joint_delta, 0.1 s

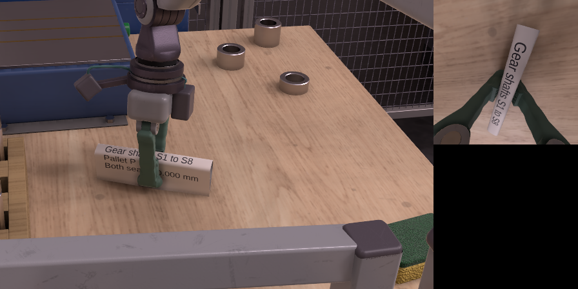R joints -26 76 61 8 48 -45, 449 242 921, -13 6 -99, 90 -42 -14, 1. Camera -295 372 1443, 81 -23 -53, -24 -97 5

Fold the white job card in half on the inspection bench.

R497490517493484507521
